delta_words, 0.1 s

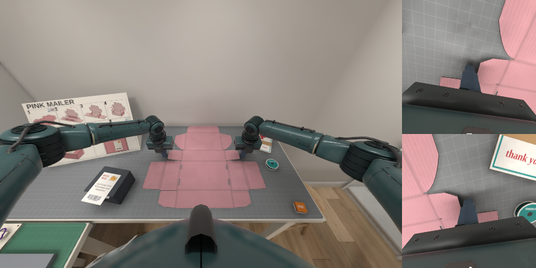R 214 536 438, 2 99 12, 100 -2 1, 0. L -186 536 438, -1 99 10, 100 1 -1, 0. Base. Head 0 42. Camera 1407, 0 67 74, 100 0 0

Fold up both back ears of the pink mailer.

R left 2 down 6 tipleft 1 L right 3 down 5 tipright 1 B500500500 E500500
